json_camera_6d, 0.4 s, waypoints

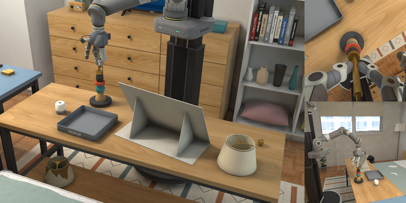R -283 -209 1849, -6 85 52, -52 -48 71, 6, tips 0 -16 175, 30 95 176, 0 13 178, -30 95 176. Base. Camera 940, 3 -88 -47
{"arm": {"position": [-0.283, -0.209, 1.849], "rotation": [-0.854, 0.223, -0.470, -0.517, -0.476, 0.712], "gripper": 0.006, "thumb": [0.000, -0.016, 0.175], "index": [0.030, 0.095, 0.176], "middle": [0.000, 0.013, 0.178], "ring": [-0.030, 0.095, 0.176]}, "base": [0.000, 0.000, 0.000]}

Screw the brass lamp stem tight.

{"arm": {"position": [-0.282, -0.209, 1.849], "rotation": [-0.938, -0.186, 0.291, 0.345, -0.492, 0.799], "gripper": 0.000, "thumb": [0.000, -0.003, 0.169], "index": [0.030, 0.095, 0.176], "middle": [0.000, -0.010, 0.167], "ring": [-0.030, 0.096, 0.176]}, "base": [0.000, 0.000, 0.000]}
